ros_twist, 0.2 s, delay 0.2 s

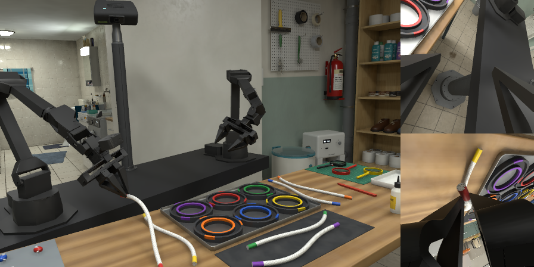R 334 -328 92, 51 35 -79, -27 93 24, 8. L 315 96 145, -23 -77 -60, -95 3 32, 66. Camera 1037 -723 372, -71 69 -16, 70 71 -4

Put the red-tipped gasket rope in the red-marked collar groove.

right_twist: {linear: {x: 0.060, y: -0.002, z: 0.204}, angular: {x: 0.15, y: 0.07, z: -0.41}}
right_gripper: {position: 0.000}
left_twist: {linear: {x: 0.000, y: 0.000, z: 0.000}, angular: {x: 0.00, y: 0.00, z: 0.00}}
left_gripper: {position: 0.066}
